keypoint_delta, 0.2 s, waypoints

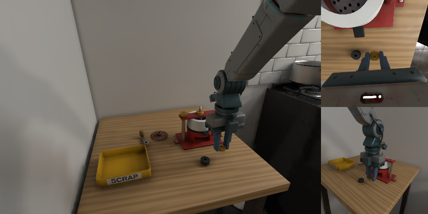R 194 357 462, 0 100 0, 97 0 25, 25. Camera 407, -1 41 91, 100 4 0

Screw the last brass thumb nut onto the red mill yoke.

R501471510514500490487500512
